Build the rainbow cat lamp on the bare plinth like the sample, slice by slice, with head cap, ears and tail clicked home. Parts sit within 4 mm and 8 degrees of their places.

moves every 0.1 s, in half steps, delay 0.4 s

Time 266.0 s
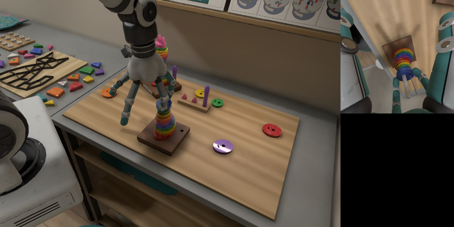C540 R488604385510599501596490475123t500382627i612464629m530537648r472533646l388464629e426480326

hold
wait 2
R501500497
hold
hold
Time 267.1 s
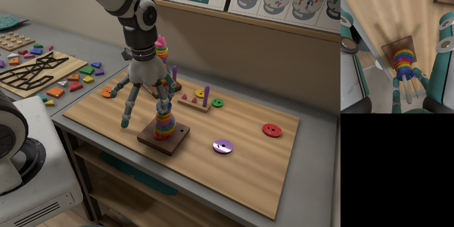C540 R488605385511599501596490475123t500382627i612464629m531537648r472533646l388464629e427480326

Rt500520509m498501499r499506500
Rt500518507m496499499r501503500
Rt500513503
Rt500509501
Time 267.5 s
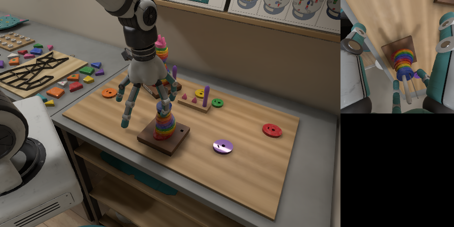C540 R488605385511599501596490475130t500399640i612464629m539548648r464544647l388464629e427480326

Rt500507501
Rt500508501r501500500
Rt500509500
R501496497t500504498i501499500m499499500r501499500l499500500
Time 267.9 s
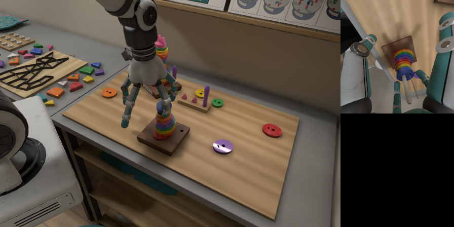C540 R488605385510599501596490475117t500420648i612464629m535548647r464548647l388464629e427480326

R499478498500498500500t500504498m497496500r503496500
R500456500500496500500t500505498m495493500r505493500
R516438497501494502500t500509499m497496500r506492500
R541428494501490502500t500510500m497496500r503496500
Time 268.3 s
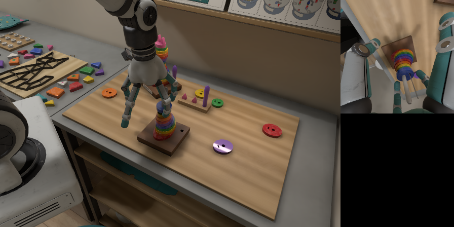C540 R488605385510599501596490475110t500430649i612464629m535548647r465549647l388464629e427480326

R567426489499484503500t500511500m497496500r502496500
R583430486500480504500t500511500
R584452484500482504500t500501500m499498500r502497500
R581480481499482503500t500504499i498501501m496495499r504495499l502501502
